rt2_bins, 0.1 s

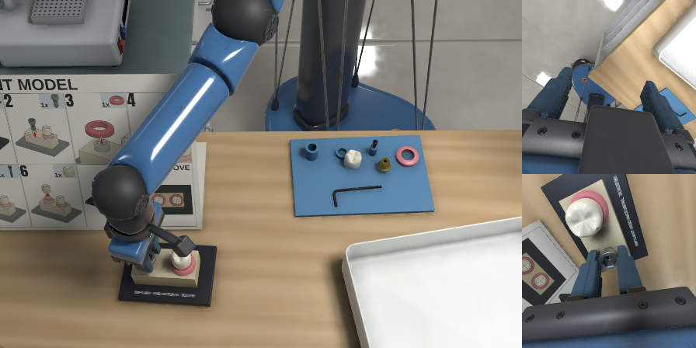R 312 -746 80, 0 0 -100, 64 -77 0, 24. L 638 -1 267, 0 0 -100, 0 -100 0, 94. Base. Camera 758 -809 1039, -42 28 -86, 56 83 -1

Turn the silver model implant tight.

0 128 128 128 128 128 86 206 128 128 128 128 128 128 0 128 128 128
